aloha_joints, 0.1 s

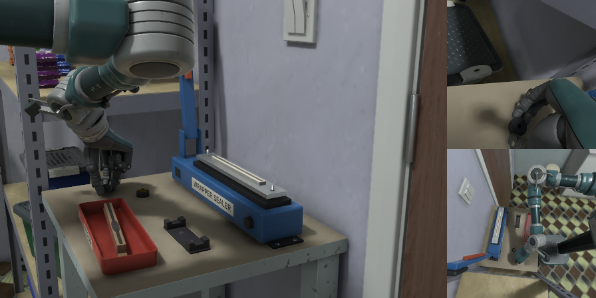R joints 85 17 -112 109 -140 53 -106, 455 130 16, -1 0 -100, 77 64 -1, 18, tips 15 31 123, 24 65 125, 6 64 124, -10 40 58, -21 41 53. Torso joints 713. Base. Camera 117 -815 350, 53 81 -26, 84 -55 -1
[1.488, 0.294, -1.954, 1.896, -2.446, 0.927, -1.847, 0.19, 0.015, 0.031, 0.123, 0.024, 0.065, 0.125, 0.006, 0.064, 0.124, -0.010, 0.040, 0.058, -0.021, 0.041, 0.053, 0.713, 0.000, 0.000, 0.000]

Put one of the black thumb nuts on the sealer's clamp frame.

[1.543, 0.308, -1.931, 1.923, -2.378, 0.939, -1.871, 0.03, 0.016, 0.045, 0.119, 0.023, 0.058, 0.123, 0.006, 0.057, 0.121, -0.010, 0.041, 0.057, -0.021, 0.041, 0.052, 0.714, 0.000, 0.000, 0.000]
